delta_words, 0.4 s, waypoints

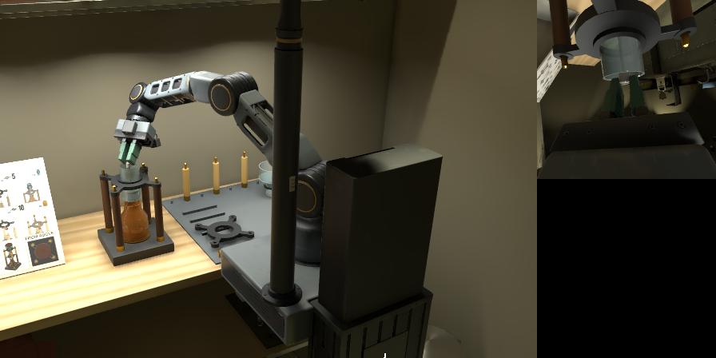R -377 603 1459, -19 71 -68, 96 0 -26, 13. Base. Camera 880, 1 41 91, 100 -2 0

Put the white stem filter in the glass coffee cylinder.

R down 11 tipaway 0 close 3 B500500500
